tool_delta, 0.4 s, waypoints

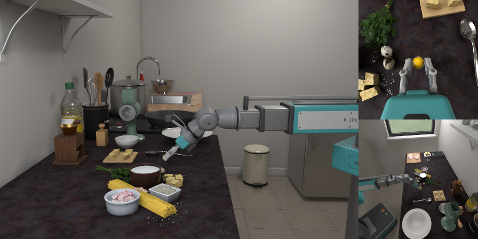R -43 353 1133, -70 71 13, 18 0 98, 25. Camera 395, 0 19 98, 100 0 0

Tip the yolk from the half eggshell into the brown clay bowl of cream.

R509479496502508498499
